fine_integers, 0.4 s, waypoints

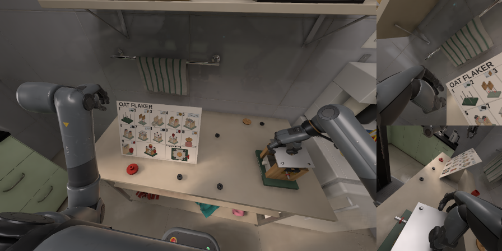R 495 -337 152, -7 -12 -99, 10 99 -13, 25, tips 17 19 108, 27 76 111, 6 45 63, -14 43 57. L 498 421 317, 32 10 -94, -91 -24 -34, 14, tips 16 -31 123, 25 -62 124, 6 -62 124, -13 -40 66. Base. Camera 129 13 650, 68 11 -73, 16 -99 0
49518,-33710,15208,-1579,-30626,1953,2482,1741,1878,10762,2655,7551,11065,560,4468,6299,-1357,4303,5667,49829,42142,31713,-22529,17357,-2870,1412,1617,-3142,12344,2488,-6209,12433,560,-6198,12391,-1309,-3997,6624,0,0,0

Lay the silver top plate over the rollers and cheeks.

49927,-33741,14898,-1623,-30584,1823,1013,2270,4305,9964,2458,4984,9746,560,4470,6290,-1343,4264,5664,49907,42084,31688,-22534,17360,-2868,1431,1626,-3065,12347,2522,-6211,12433,560,-6152,12391,-1317,-3995,6596,1,0,7
